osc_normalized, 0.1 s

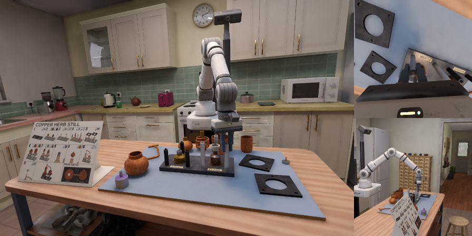R 655 170 123, 0 0 -100, 44 -90 0, 18. Base. Camera 1360 196 402, -93 -30 -20, -29 95 -7

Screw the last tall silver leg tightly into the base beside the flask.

[0.000, 0.000, 0.000, 0.000, 0.000, 0.111, 0.39, 0.000, 0.000, 0.000]
